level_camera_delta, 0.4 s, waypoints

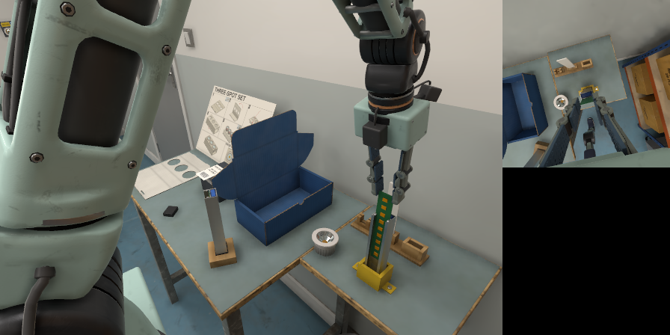R 232 343 466, 16 98 11, 61 -1 -79, 30. Base. Camera 602, -5 51 86, 100 9 0

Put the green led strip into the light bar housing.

R500541500500500500470
